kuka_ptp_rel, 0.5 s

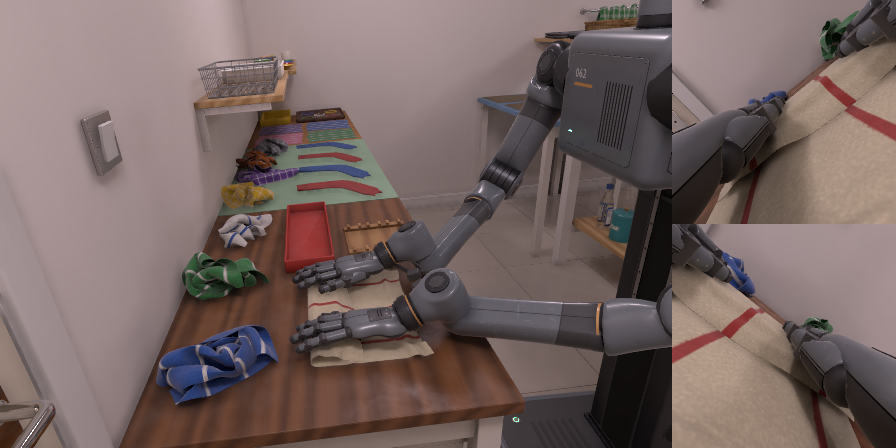R joints 17 15 -47 76 -40 -42 79, 631 -39 767, 44 2 -90, 90 3 45, 28, tips 58 103 74, 33 143 96, 6 153 101, -22 144 97. L joints 12 27 -43 84 -36 -39 79, 627 142 767, 44 1 -90, -90 -2 -44, 28, tips 58 -103 74, 33 -143 96, 6 -152 101, -22 -144 97. Torso joints 663. Base. Camera 632 783 1325, -1 -91 -41, -100 5 -8

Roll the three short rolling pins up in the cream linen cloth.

R: PTP_REL {A1 2.01, A2 -0.88, A3 0.54, A4 -2.78, A5 0.67, A6 1.01, A7 0.00}
R: GRIP(27.7)
R: SET_thumb({thumb_x -1.3, thumb_y 0.5, thumb_z -0.5})
L: PTP_REL {A1 2.08, A2 -0.97, A3 0.27, A4 -2.79, A5 0.79, A6 0.90, A7 -0.28}
L: GRIP(28.3)
